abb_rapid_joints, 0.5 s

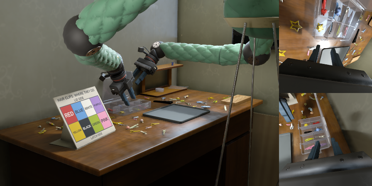R joints 11 37 -1 81 79 -73 -86, 767 -502 122, 36 62 -69, 93 -32 20, 37. L joints 55 6 -91 73 -103 51 -131, 681 -298 75, -12 -51 -85, -19 -83 52, 36. Torso joints 903. Base. Camera -112 1153 450, 45 -87 -20, -89 -46 0
T_ROB_R: MoveAbsJ [10.7,37.1,-1.5,80.6,79.2,-73.3,-86.3], vmax, fine, tool0;
T_ROB_R: g_MoveTo 36.9;
T_ROB_L: MoveAbsJ [55.3,5.5,-90.7,73.1,-102.6,51.0,-130.5], vmax, fine, tool0;
T_ROB_L: g_MoveTo 36.0;
Set_torso [902.8];
Set_base [0.0,0.0,0.0];

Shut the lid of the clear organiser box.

T_ROB_R: MoveAbsJ [5.9,37.5,-1.2,83.3,80.7,-70.7,-107.8], vmax, fine, tool0;
T_ROB_R: g_MoveTo 53.6;
T_ROB_L: MoveAbsJ [49.4,7.0,-85.5,71.1,-94.2,44.9,-143.9], vmax, fine, tool0;
T_ROB_L: g_MoveTo 50.2;
